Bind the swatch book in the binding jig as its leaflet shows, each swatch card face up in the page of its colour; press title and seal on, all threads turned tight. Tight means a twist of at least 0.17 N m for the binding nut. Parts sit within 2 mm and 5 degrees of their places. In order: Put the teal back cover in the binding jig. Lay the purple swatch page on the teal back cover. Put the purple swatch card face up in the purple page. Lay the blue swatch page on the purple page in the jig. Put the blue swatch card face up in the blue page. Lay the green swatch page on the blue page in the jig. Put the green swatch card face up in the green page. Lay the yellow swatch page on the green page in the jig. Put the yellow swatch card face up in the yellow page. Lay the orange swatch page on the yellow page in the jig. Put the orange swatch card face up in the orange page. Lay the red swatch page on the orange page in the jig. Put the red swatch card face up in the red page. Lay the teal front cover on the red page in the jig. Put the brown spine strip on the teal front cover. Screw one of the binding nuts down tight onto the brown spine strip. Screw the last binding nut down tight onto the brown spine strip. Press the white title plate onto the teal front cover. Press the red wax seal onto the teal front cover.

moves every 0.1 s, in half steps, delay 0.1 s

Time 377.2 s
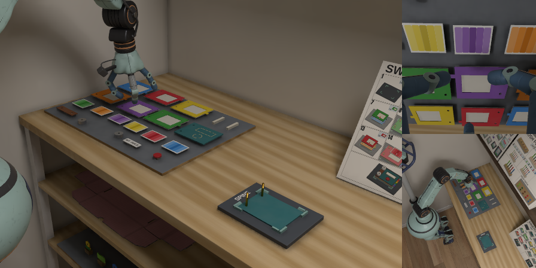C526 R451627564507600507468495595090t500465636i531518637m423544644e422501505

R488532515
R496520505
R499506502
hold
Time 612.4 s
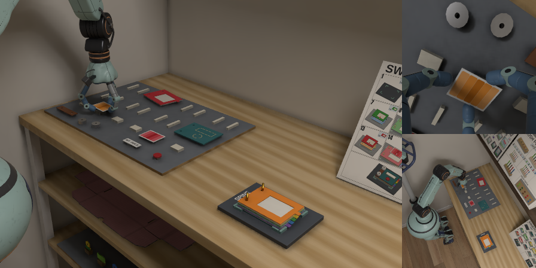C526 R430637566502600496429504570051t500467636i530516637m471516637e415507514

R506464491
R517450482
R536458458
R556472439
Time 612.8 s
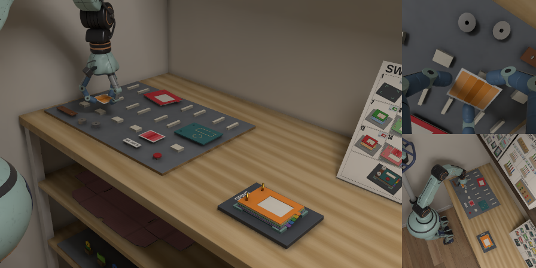C526 R433628563502600497429504570051t500467636i530516637m471516637e414502510

R567488427
R571496422498500499500
R571500420
R571500420
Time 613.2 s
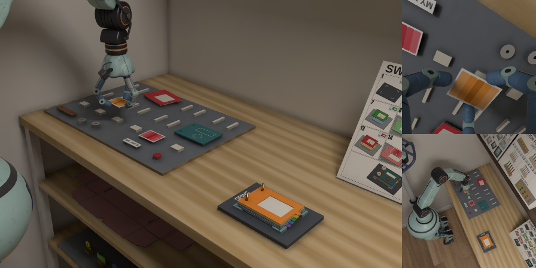C526 R447626547502600497429504570051t500467636i530516637m471516637e420496501

R571500420
R571500420
R571500422
R571500420499500498500
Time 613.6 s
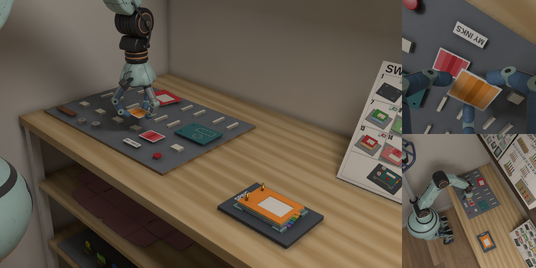C526 R463626529502600497429503570051t500467636i530516637m471516637e427494492

R571500422
R571500422
R571500420496502499500
R570500419
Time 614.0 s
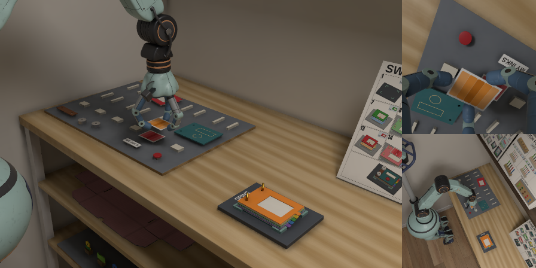C526 R479626512502600497429504570051t500467636i530516637m471516637e434494485

R571500420499500498500
R571500422
R571500422
R569500421
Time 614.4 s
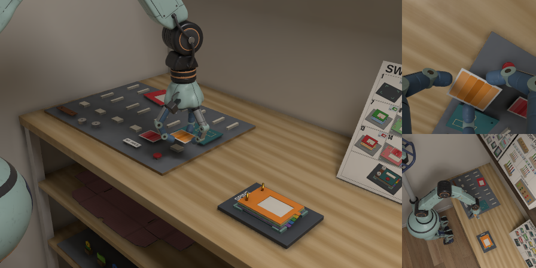C526 R495626495502600496429504570051t500467636i530516637m471516637e442495477

R570500419
R571500420
R571500422498500499500
R571500422
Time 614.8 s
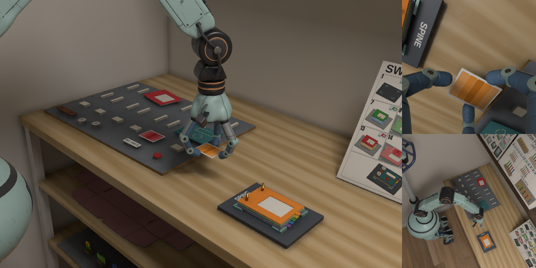C526 R511626478502600496429504570051t500467636i530516637m471516637e450499469

R570502419
R570502419
R571500420499500498500
R568500423
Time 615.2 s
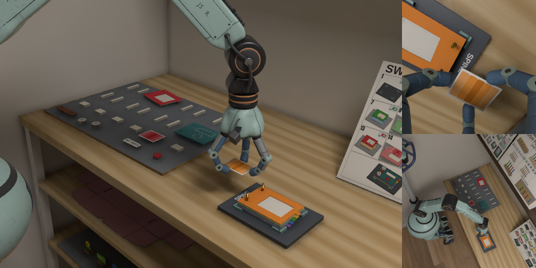C526 R527626460502600496429504570051t500467636i530516637m471516637e458506461

R563500430
R556500439
R544500452
R530500467498500499500
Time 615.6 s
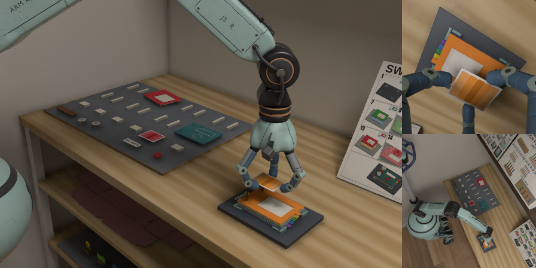C526 R540626446503600496429505570051t500467636i530516637m471516637e466514452

R515500483
hold
R500500500
hold
hold
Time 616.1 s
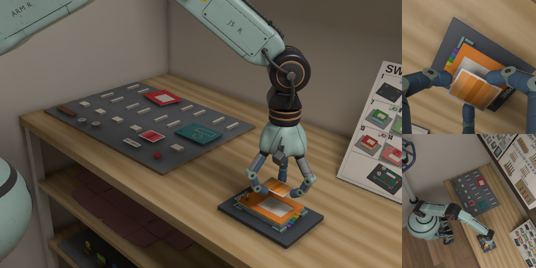C526 R543626442503600495429505570051t500467636i530516637m471516637e468517450

R500518500499502498500
R502534501
R502538501
R500534500
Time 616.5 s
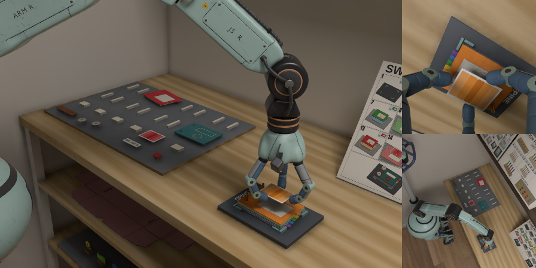C526 R543631442504600495429506571051t500467636i530516637m471516637e469519450

R498520499
R500506500
hold
hold
hold
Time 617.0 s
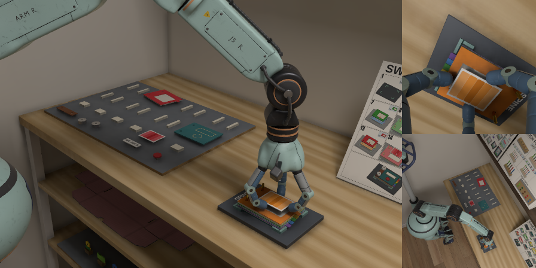C526 R543635442504600495429506571051t500467636i530516637m471516637e470521450

R500504500
R500508500
hold
hold
hold
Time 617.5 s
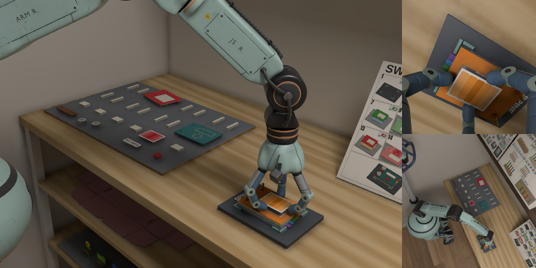C526 R543636442504600495429507571051t500467636i530516637m471516637e470522450

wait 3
Ri498500500m502500500
Rt500498502i500501501m499501501
Rt500495504i503502503m497503503
Ri504503503m496503503
Ri504503503m496503503
